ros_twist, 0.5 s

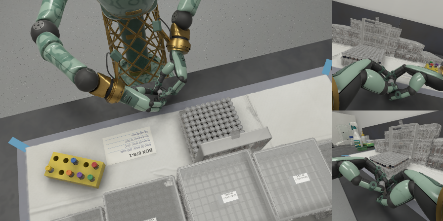R 518 -8 15, -29 66 -69, 91 41 0, 11, tips 16 23 105, 18 55 105, 4 38 97. L 514 0 40, 35 -77 -53, -91 -41 1, 2, tips 16 -28 105, 18 -49 106, 4 -34 94. Camera 891 -72 705, -43 10 -90, 26 97 -2

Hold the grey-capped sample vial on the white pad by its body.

right_twist: {linear: {x: 0.000, y: 0.000, z: 0.000}, angular: {x: 0.00, y: 0.00, z: 0.00}}
right_gripper: {position: 0.001}
right_thumb: {thumb_x: 0.000, thumb_y: 0.004, thumb_z: 0.000}
right_index: {index_x: 0.000, index_y: -0.009, index_z: -0.001}
right_middle: {middle_x: 0.000, middle_y: 0.000, middle_z: 0.000}
left_twist: {linear: {x: 0.000, y: 0.000, z: 0.000}, angular: {x: 0.00, y: 0.00, z: 0.00}}
left_gripper: {position: 0.000}
left_thumb: {thumb_x: -0.001, thumb_y: -0.011, thumb_z: -0.004}
left_index: {index_x: -0.003, index_y: 0.001, index_z: -0.003}
left_middle: {middle_x: 0.000, middle_y: 0.000, middle_z: 0.000}
